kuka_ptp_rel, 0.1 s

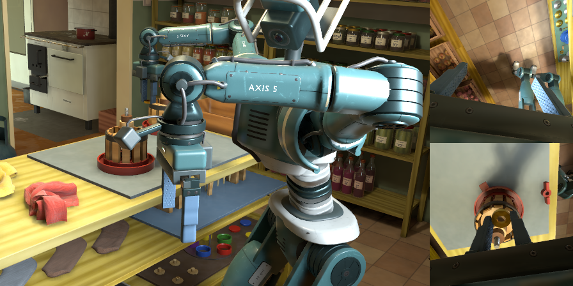R joints 43 119 -51 97 -70 84 130, 248 -607 1041, 0 0 -100, -57 82 0, 30. L joints -20 117 26 97 115 -91 18, 410 430 1099, 0 0 -100, 0 -100 0, 110. Torso joints 390. Base. Camera 603 1144 1446, -31 -90 -29, -95 31 6

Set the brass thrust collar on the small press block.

R: PTP_REL {A1 -1.97, A2 -5.02, A3 5.77, A4 -2.09, A5 -3.21, A6 3.61, A7 -3.08}
R: GRIP(0.2)
L: PTP_REL {A1 0.07, A2 -0.06, A3 -0.03, A4 0.08, A5 -0.05, A6 0.00, A7 0.04}
